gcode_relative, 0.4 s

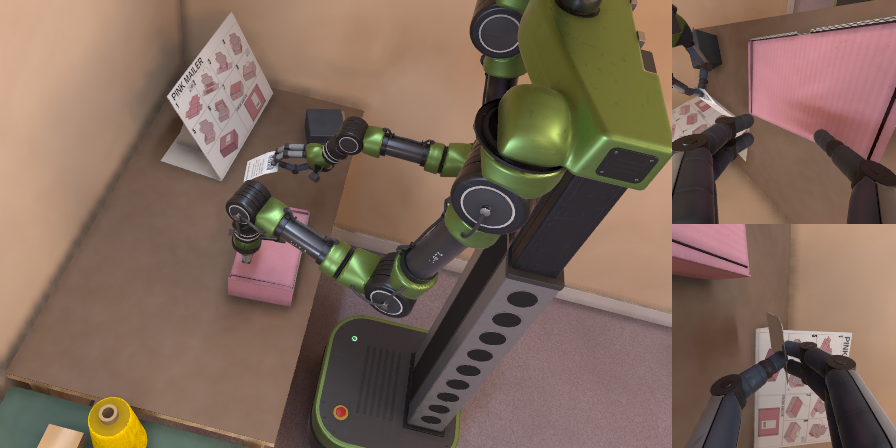R 498 -238 154, 92 7 -38, 37 11 92, 0, tips 0 -5 144, 12 7 146, -12 7 146. L 494 19 160, 3 -61 -79, -4 79 -62, 65, tips 0 42 145, 12 -41 147, -12 -40 146. Base. Camera 303 877 1372, 0 -62 -79, -97 -19 14

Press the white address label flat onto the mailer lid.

T1 G91 G1 X-30.7 Y83.5 Z6.8 A1.0 B-2.0 C-1.2 S0.4
T2 G91 G1 X0.0 Y0.0 Z0.0 A0.0 B0.0 C0.0 S65.4
